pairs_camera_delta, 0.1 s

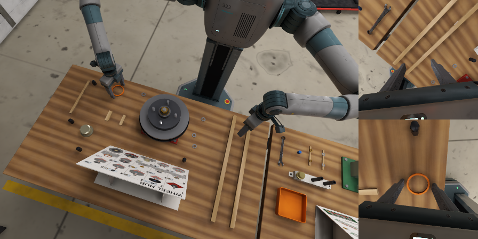R -353 -170 1172, -6 39 92, 47 -80 37, 87. L 315 43 946, -6 39 92, -80 53 -28, 80. Base. Camera 1044, 6 -39 -92

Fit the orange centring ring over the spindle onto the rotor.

R: position x=+0 y=+0 z=-1 grip=-40 | L: position x=+0 y=+0 z=+0 | base forward=+0 left=+0 turn_left=+0.0
